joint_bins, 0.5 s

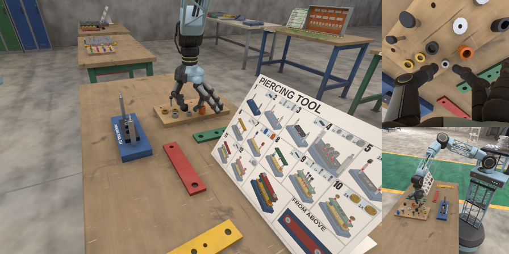R joints 66 73 48 93 110 -50 -66, 644 -391 70, -1 0 -100, -19 -98 0, 32, tips 0 -28 176, 30 124 157, 0 27 178, -30 124 157. Torso joints 734. Base. Camera -144 -483 471, 84 9 -54, 12 -99 1

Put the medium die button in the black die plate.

126 132 125 125 125 131 129 53 128 128 128 128 128 128 128 128 128 128 128 128 128 128 128 128
